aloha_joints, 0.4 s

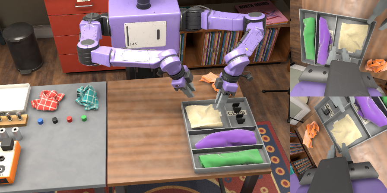R joints 102 6 90 81 -49 -77 28, 458 167 138, 1 48 -88, 93 -34 -17, 22. L joints 112 60 78 96 -43 -98 -26, 539 272 142, 17 -22 -96, -99 0 -17, 19. Torso joints 618. Base. Camera 1461 -80 1177, -69 4 -72, 8 100 -2
[1.960, 1.056, 1.363, 1.672, -0.753, -1.712, -0.461, 0.21, 1.777, 0.110, 1.564, 1.419, -0.859, -1.336, 0.486, 0.23, 0.618, 0.000, 0.000, 0.000]

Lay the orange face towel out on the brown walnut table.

[1.961, 1.055, 1.363, 1.672, -0.752, -1.714, -0.460, 0.21, 1.757, 0.163, 1.535, 1.584, -0.931, -1.118, 0.762, 0.23, 0.617, 0.000, 0.000, 0.000]
